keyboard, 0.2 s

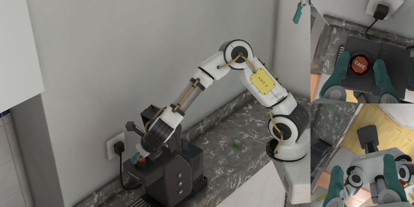R 470 746 1589, 0 100 0, 100 0 9, 72. L -108 1080 1323, -40 82 41, 71 0 70, 43. Camera 1353, -3 55 83, 100 6 0

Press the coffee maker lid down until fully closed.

R> a1 L> d16 r27 s13
